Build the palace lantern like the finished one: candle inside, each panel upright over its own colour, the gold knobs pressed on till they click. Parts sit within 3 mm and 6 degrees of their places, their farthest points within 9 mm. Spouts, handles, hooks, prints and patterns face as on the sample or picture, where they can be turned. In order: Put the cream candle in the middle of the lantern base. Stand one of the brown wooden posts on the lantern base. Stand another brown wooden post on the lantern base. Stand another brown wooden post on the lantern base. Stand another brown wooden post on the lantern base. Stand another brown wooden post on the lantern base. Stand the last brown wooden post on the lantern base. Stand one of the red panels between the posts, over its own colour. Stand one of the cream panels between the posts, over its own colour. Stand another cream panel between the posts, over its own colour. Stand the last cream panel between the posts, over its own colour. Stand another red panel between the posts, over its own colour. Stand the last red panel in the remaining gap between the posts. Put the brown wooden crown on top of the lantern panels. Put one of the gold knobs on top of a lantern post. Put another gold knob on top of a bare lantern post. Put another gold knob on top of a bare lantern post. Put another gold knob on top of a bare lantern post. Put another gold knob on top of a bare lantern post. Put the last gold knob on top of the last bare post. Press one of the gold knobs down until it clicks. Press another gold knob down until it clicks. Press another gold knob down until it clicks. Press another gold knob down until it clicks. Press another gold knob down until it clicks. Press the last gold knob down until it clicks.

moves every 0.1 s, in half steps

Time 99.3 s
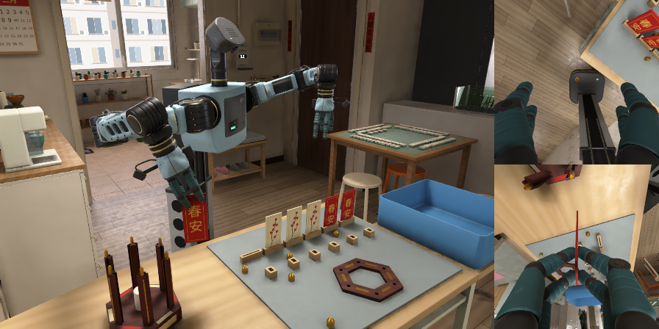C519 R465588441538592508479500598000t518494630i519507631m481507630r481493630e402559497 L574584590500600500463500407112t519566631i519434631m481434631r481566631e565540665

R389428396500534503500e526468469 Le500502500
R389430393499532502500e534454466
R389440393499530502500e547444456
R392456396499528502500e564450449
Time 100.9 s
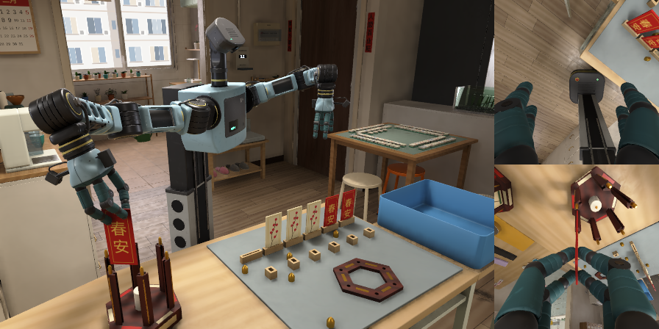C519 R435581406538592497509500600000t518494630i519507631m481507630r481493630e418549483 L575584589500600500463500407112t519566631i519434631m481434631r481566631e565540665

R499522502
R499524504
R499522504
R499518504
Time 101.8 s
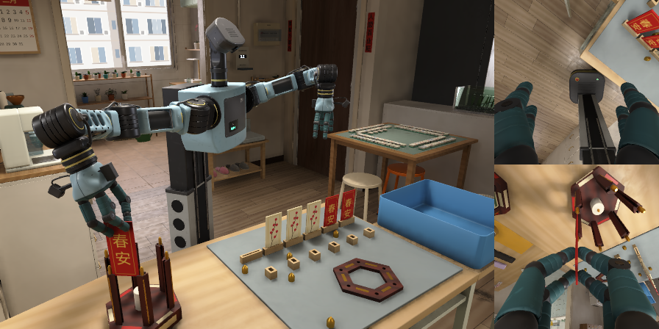C519 R435588406538592496509500600000t518494630i519507631m481507630r481493630e416551484 L574584589500600500463500407112t519566631i519434631m481434631r481566631e565540665

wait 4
R498514506499500502500
R499530507
R499552507
R498566506
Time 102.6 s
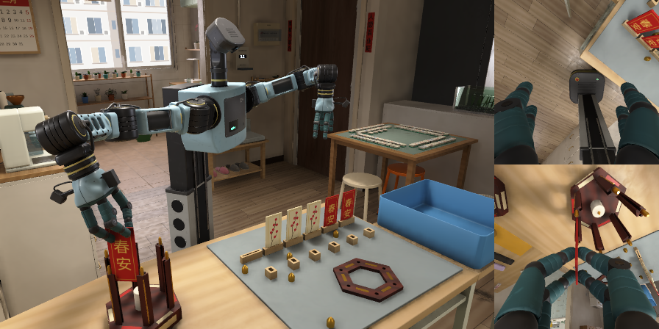C519 R435592407537593496509501600000t518494630i519507631m481507630r481493630e414552485 L574584590500600500463500407112t519566631i519434631m481434631r481566631e565540665

R498580506
R499586504
R499584504
R499578504
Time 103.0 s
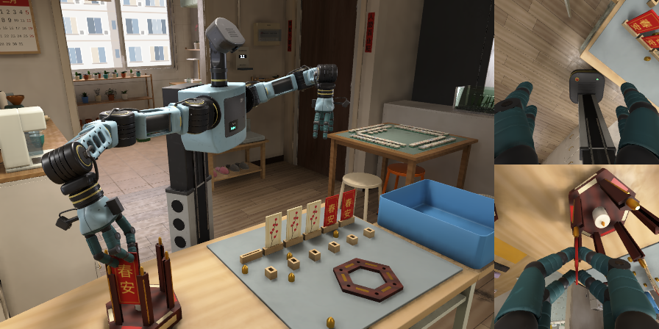C519 R435608407538593496509501600000t518494630i519507631m481507630r481493630e413555486 L574584589500600500463500407112t519566631i519434631m481434631r481566631e565540665

R499562504e498520499
R497546503e503516500
R497530503e503512500
R497518503e503506500
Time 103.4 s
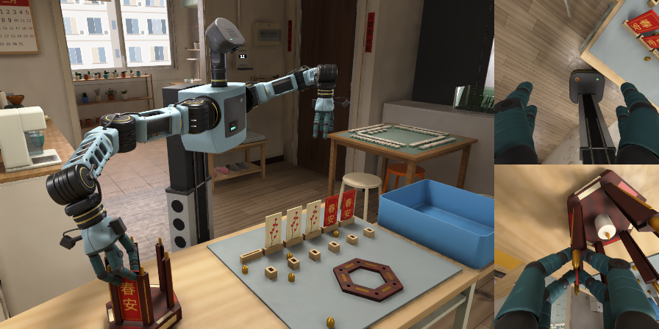C519 R435617407538593496509501600000t518494630i519507631m481507630r481493630e413558486 L574584589500600500463500407112t519566631i519434631m481434631r481566631e565541665

R499508504e502504501
Ri500481490
hold
R499498502
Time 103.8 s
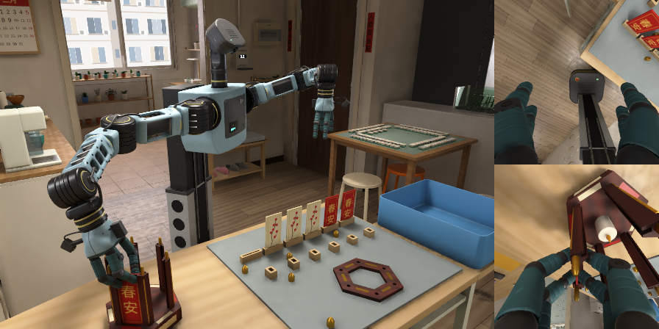C519 R435619407537593496509501600000t518493630i519507631m481507630r481493630e413559486 L574584589500600500463500407112t519566631i519434631m481434631r481566631e565541665

hold
hold
Rt500508497i500486493m500487494r500513494
R497496503t500503499i500495498m500496498r500505498
Rt500499500i500501500m500501500r500499500
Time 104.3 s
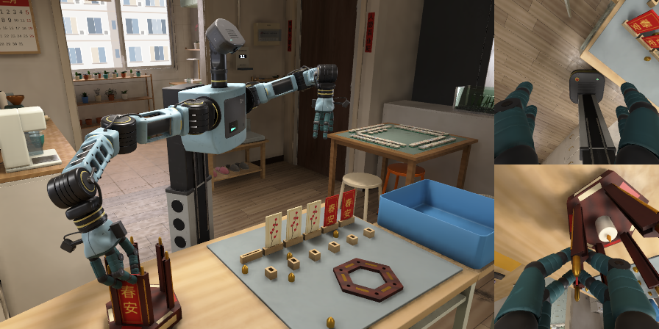C519 R435619407537593496509501600000t518493631i519508631m481508631r481493631e413559486 L574584589500600500463500407112t519566631i519434631m481434631r481566631e565541665

Rt500497500i500503500m500503500r500497500
Rt500495500i500505500m500505500r500495500
Rt500493500i500507500m500507500r500493500
Ri500505500m500505500
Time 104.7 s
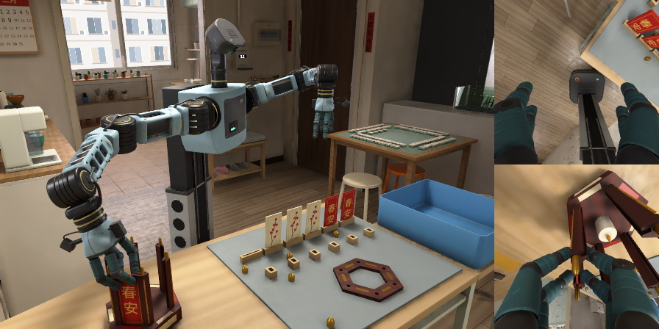C519 R435619407537593496509501600010t518487631i519513631m481513631r481488631e413559486 L574584589500600500462500407112t519566631i519434631m481434631r481566631e565541665

Rt500497500
R500492503
R500460503
R499424504
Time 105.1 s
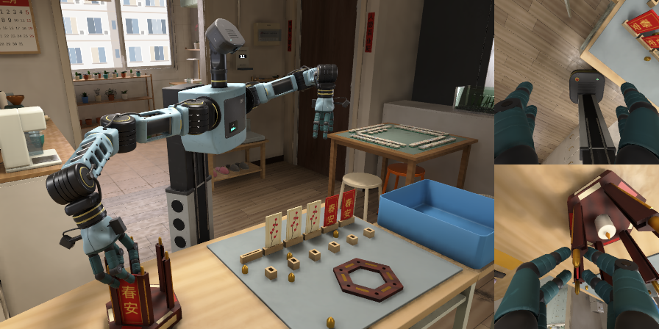C519 R435615407537593496509501600014t518485631i519515631m481515631r481485631e413558486 L574584589500600500463500407112t519566631i519434631m481434631r481566631e565541665

R499400504
R499398504
R499428504
R499464504498500499500
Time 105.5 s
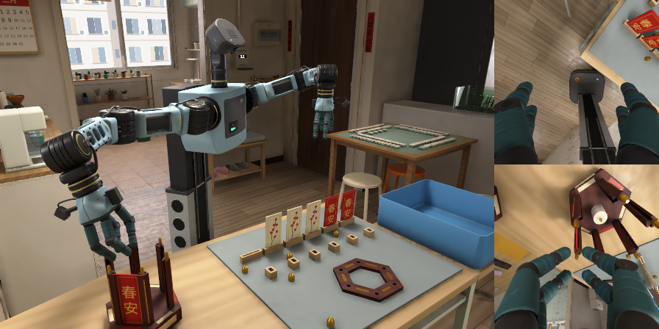C519 R435600407537593496509501600014t518485631i519515631m481515631r481485631e413554486 L574584590500600500463500407112t519566631i519434631m481434631r481566631e565541665

hold
hold
hold
B501501500
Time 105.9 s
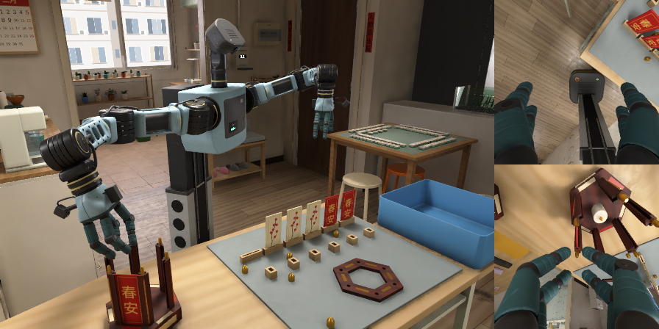C519 R435599407538593495509502600014t518485631i519515631m481515631r481485631e412553486 L574584589500600500463500407112t519566631i519434631m481434631r481566631e565541665

B505508501
R500496503 B514520501
B522531502
B527538502
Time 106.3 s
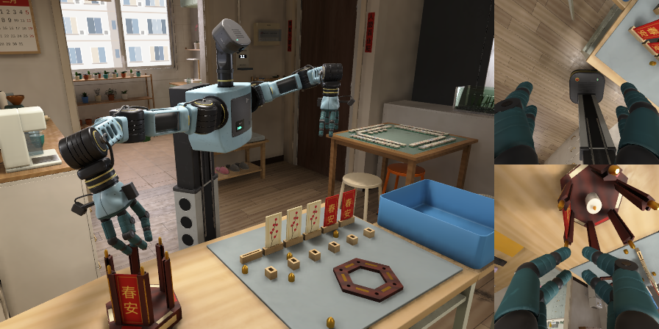C519 R445599413538592496508501600014t518485631i519515631m481515631r481485631e420553492 L584584596500600500463500407112t519566631i519434631m481434631r481566631e573541671

B527537503
B522530502
B513518501
hold
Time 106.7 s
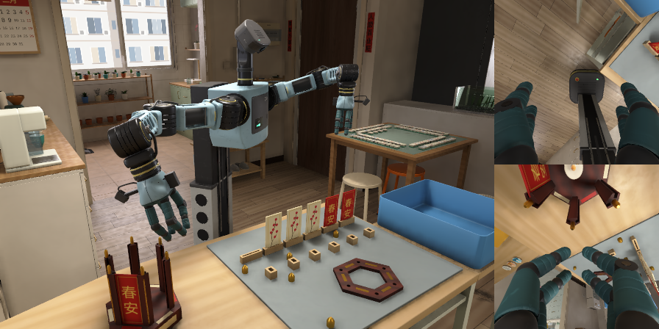C519 R461598422537593495508502600014t518485631i519515631m481515631r481485631e435553500 L598585606499600500463499407112t519566631i519434631m481434631r481566631e586541680

hold
hold
hold
hold
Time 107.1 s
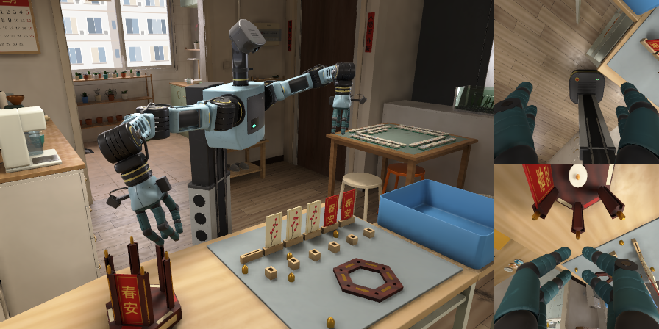C519 R458600420538592496508501600014t518485631i519515631m481515631r481485631e435553499 L595584604500600500463500407112t519566631i519434631m481434631r481566631e586541679

hold
hold
hold
hold
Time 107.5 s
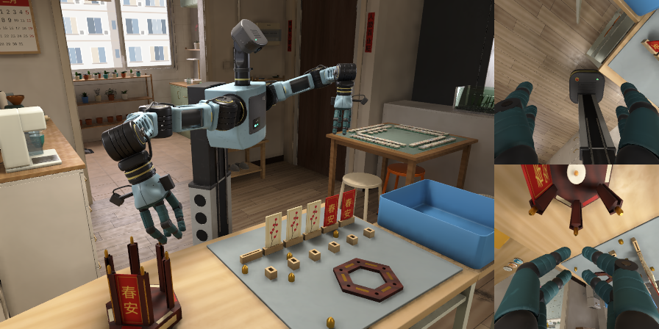C519 R458599421538593496508502600014t518485631i519515631m481515631r481485631e435553500 L596584604500600500463500407112t519566631i519434631m481434631r481566631e586541679

hold
hold
hold
R518500525500496500500t500498500i500502500m500502500r500498500
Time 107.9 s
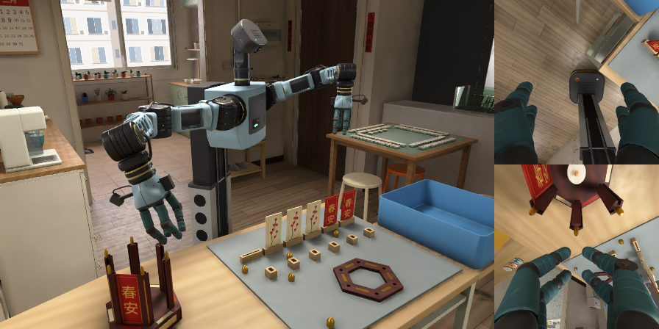C519 R459599421537593496508502600014t518485631i519515631m481515631r481485631e435553500 L596584604500600500463500407112t519566631i519434631m481434631r481566631e586541679

R537506547500490500500
R562512576500484500500i500502500
R581514597500478500500
R595516611501472498500e461502543
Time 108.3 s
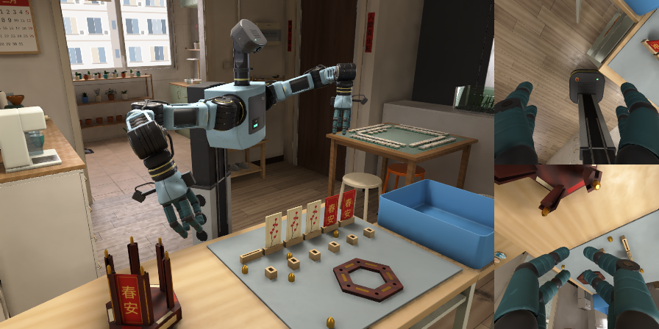C519 R470601433537593499498502600018t518483631i519517631m481517631r481483631e428552506 L596584604500600500463500407112t519566631i519434631m481434631r481566631e586541679

R601516616501468498500e470504535
R602516618503466497500e481508523
R601518616503464500500
R601518616503462500500
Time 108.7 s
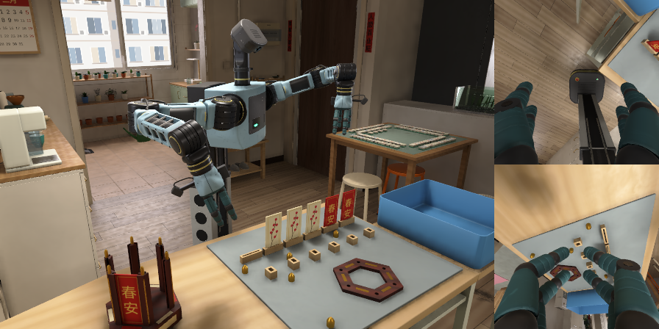C519 R488605454536593507478502597018t518483631i519517631m481517631r481483631e423553512 L596584604500600500463500407112t519566631i519434631m481434631r481566631e586541679

R601518619503462500500
R601516619503464500500e508506488
R601518619501466498500
R599520615501468498500
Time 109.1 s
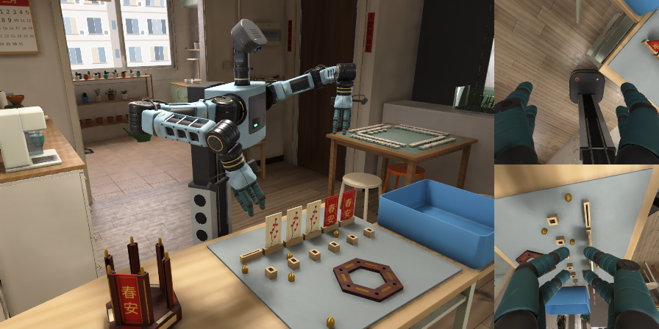C519 R506608474533593515457501590018t518483631i519517631m481517631r481483631e424553510 L596584604500600500463500407112t519566631i519434631m481434631r481566631e586541679

R595526611503472497500
R574536589503480500500
R551542564503486500500
R527534536
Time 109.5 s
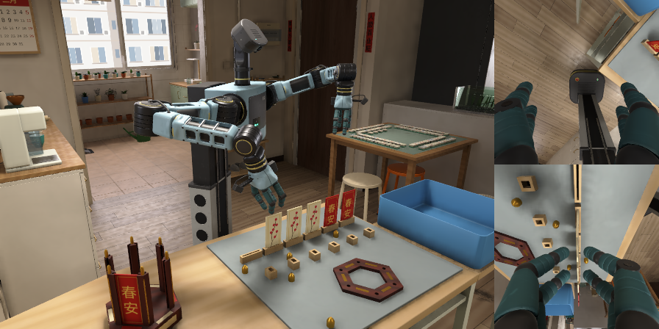C519 R518615488531593520447500585018t518483631i519517631m481517631r481483631e430552504 L596584604500600500463500407112t519566631i519434631m481434631r481566631e586541679

hold
hold
hold
hold
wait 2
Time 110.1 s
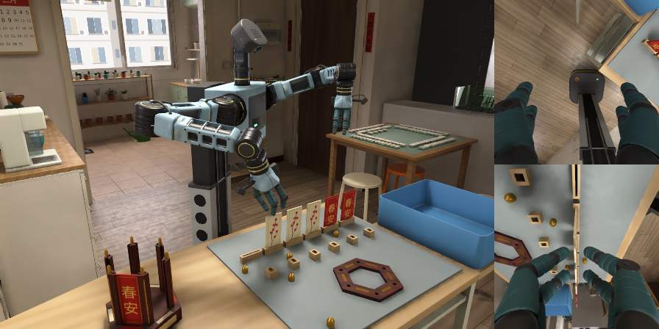C519 R519616489531593520446500584018t518483631i519517631m481517631r481483631e431552503 L596584604500600500463500407112t519566631i519434631m481434631r481566631e586541679

hold
hold
R499500502
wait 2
R500498503
hold
R499504502
R494516498498500499500e500510500
